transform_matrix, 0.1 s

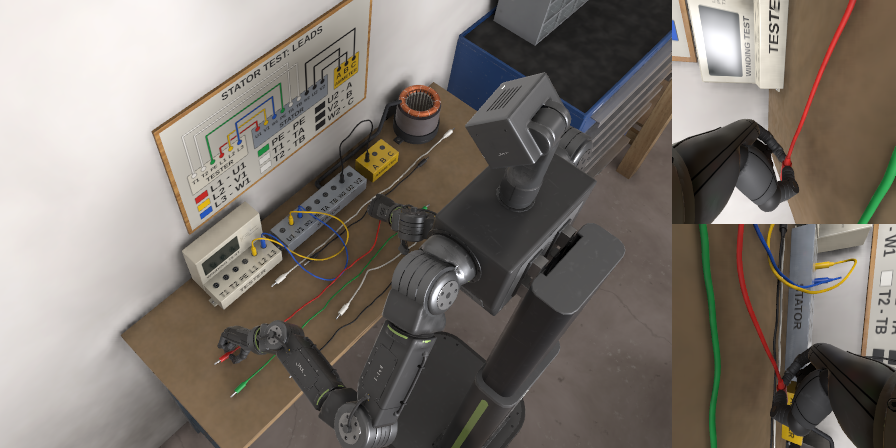R 409 -97 878, 29 -62 -72, 90 43 -1, 1, tips 15 29 91, 16 49 92, 5 38 53, -8 36 47, -19 35 42. L 396 478 879, 10 68 -73, -99 14 0, 1, tips 15 -29 91, 15 -48 92, 6 -37 54, -8 -34 49, -18 -33 44. Base. Camera -180 704 2383, 37 -38 -85, -72 -70 1
right matrix: -0.316 0.902 0.293 0.409 0.651 0.431 -0.625 -0.097 -0.690 -0.007 -0.724 0.878; gripper: 0.001; thumb: 0.015 0.029 0.091; index: 0.016 0.049 0.092; middle: 0.005 0.038 0.053; ring: -0.008 0.036 0.047; little: -0.019 0.035 0.042
left matrix: -0.106 -0.990 0.096 0.396 -0.720 0.143 0.679 0.478 -0.686 0.003 -0.727 0.879; gripper: 0.001; thumb: 0.015 -0.029 0.091; index: 0.015 -0.048 0.092; middle: 0.006 -0.037 0.054; ring: -0.008 -0.034 0.049; little: -0.018 -0.033 0.044
base: 0.000 0.000 0.000

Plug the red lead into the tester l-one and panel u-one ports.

right gripper: 0.000; thumb: 0.018 0.053 0.072; index: 0.020 0.028 0.076; ring: -0.008 0.035 0.047; little: -0.018 0.036 0.042
left matrix: -0.106 -0.990 0.096 0.396 -0.720 0.143 0.679 0.478 -0.686 0.003 -0.728 0.879; gripper: 0.000; thumb: 0.016 -0.046 0.080; index: 0.018 -0.032 0.081; middle: 0.006 -0.038 0.052; ring: -0.008 -0.035 0.048; little: -0.018 -0.034 0.043
